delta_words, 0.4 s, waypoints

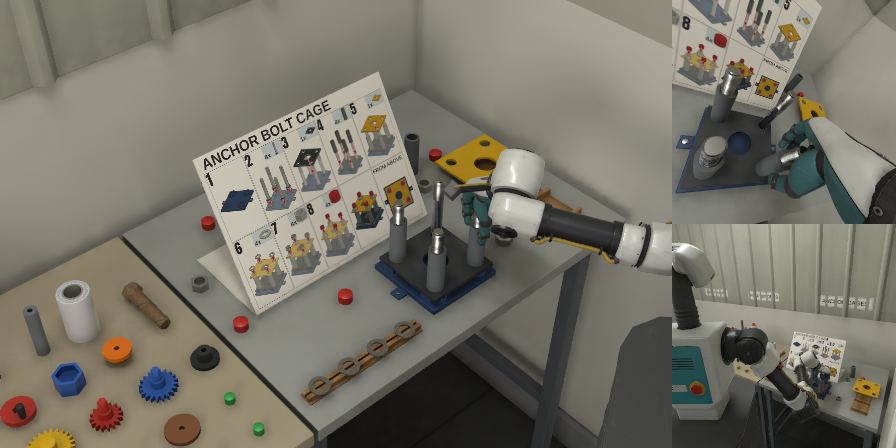R 228 1122 1263, -1 100 -1, -21 1 98, 40, tips 16 20 125, 22 76 126, 4 76 126, -10 41 66, -22 39 60. Base. Camera 1237, -1 66 75, 100 2 0

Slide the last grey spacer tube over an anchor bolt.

R up 59 away 1 open 6t498495499i501502499m502501499r500500500l501500500 B500500500
